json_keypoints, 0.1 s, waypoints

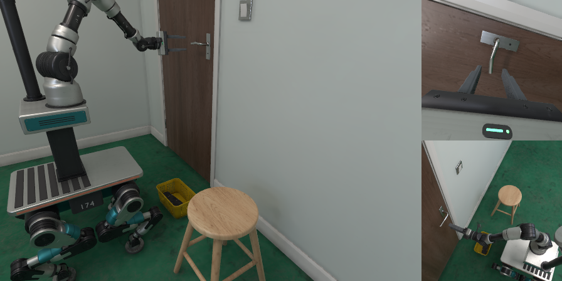R 721 203 1020, 100 1 -2, -2 -11 -99, 57. Camera -41 -1198 1120, 52 74 -43, 82 -57 2
{"arm": {"points": [601.1, 201.9, 1022.4, 721.8, 206.9, 1058.4, 720.5, 198.7, 982.1]}}

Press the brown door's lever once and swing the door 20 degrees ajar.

{"arm": {"points": [602.4, 202.4, 1025.2, 722.5, 207.8, 1062.9, 722.2, 199.4, 986.4]}}
